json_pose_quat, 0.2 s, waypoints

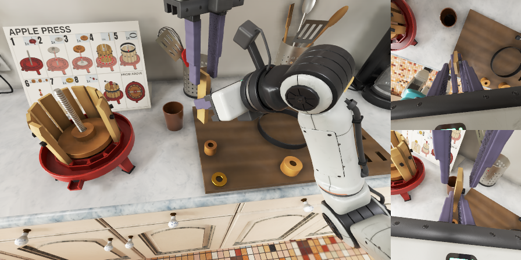R 502 -13 183, 63 48 -61, 60 -80 0, 11. L 500 -13 260, 0 0 -100, 61 -80 0, 36. Base. Head 1 46. Camera 150 1 455, 69 1 -72, 1 -100 0
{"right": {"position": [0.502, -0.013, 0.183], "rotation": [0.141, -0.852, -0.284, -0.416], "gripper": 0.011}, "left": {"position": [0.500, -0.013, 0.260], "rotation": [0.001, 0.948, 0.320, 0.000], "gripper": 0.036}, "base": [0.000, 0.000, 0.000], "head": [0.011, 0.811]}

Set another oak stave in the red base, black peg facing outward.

{"right": {"position": [0.502, -0.013, 0.200], "rotation": [0.138, -0.853, -0.286, -0.414], "gripper": 0.000}, "head": [0.010, 0.809]}
